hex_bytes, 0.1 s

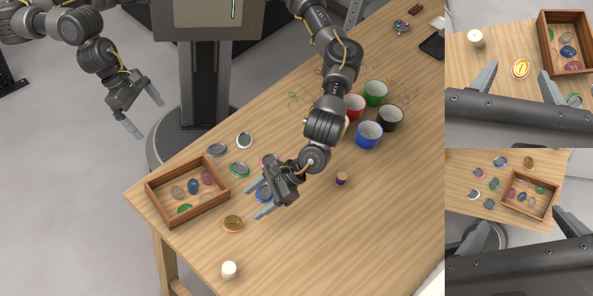R -159 995 830, 53 82 -22, -38 0 -92, 110. L 116 1136 665, -67 71 -22, -27 4 96, 70. Camera 1258, 2 80 60, 100 -3 0

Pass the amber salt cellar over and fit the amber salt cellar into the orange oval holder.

done
